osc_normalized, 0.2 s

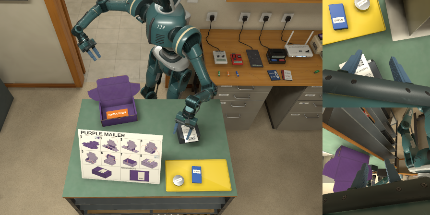R 421 -242 1030, -11 74 -66, -88 -38 -28, 40. L 386 548 1010, 44 17 -88, 39 -92 2, 67. Base. Camera 971 1011 2269, -40 -43 -81, -76 65 2

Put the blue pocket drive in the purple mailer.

[0.000, 0.000, 0.000, 0.000, 0.000, 0.000, 0.28, 0.011, 0.284, -0.029, -0.004, 0.002, 0.162, -0.22, 0.000, 0.000, 0.000]
